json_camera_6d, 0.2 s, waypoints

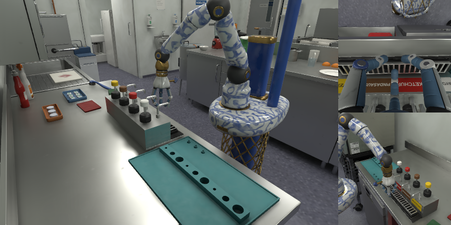R -43 -50 1137, -4 92 39, 8 39 -92, 35, tips 0 -26 147, 22 13 146, -22 13 147. Base. Camera 1429, -1 -90 -43
{"arm": {"position": [-0.043, -0.050, 1.137], "rotation": [0.996, 0.005, 0.086, 0.077, 0.389, -0.918], "gripper": 0.035, "thumb": [0.000, -0.026, 0.147], "index": [0.022, 0.013, 0.146], "middle": [-0.022, 0.013, 0.147]}, "base": [0.000, 0.000, 0.000]}

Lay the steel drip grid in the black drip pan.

{"arm": {"position": [-0.027, -0.076, 1.140], "rotation": [0.997, -0.028, 0.071, 0.077, 0.416, -0.906], "gripper": 0.060, "thumb": [0.000, -0.041, 0.147], "index": [0.035, 0.021, 0.146], "middle": [-0.036, 0.021, 0.147]}, "base": [0.000, 0.000, 0.000]}
